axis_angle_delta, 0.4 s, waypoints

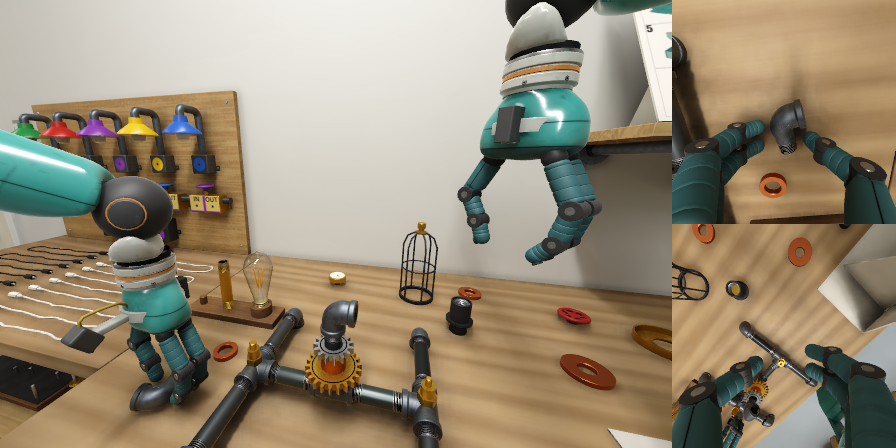R 507 -98 226, 0 0 -100, -73 -68 0, 45, tips 0 -32 145, 12 31 147, -12 31 147. L 414 311 24, 0 0 -100, 15 99 0, 42, tips 0 30 146, 12 -29 147, -12 -29 147. Base. Head 14 15. Camera 199 23 313, 94 24 -25, 25 -97 0

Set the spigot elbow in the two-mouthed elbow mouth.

right position: 0.0 0.0 -0.1; gripper: 4.6; thumb: 0.0 -0.1 0.0; index: 0.0 0.0 0.0; middle: 0.0 0.0 0.0
left position: 0.0 0.0 -0.5; rotation: -0.38 -0.40 -0.83 0.1; gripper: 4.2; thumb: 0.0 0.0 0.0; index: 0.0 0.0 0.0; middle: 0.0 0.0 0.0
base: 0.0 0.0 0.0
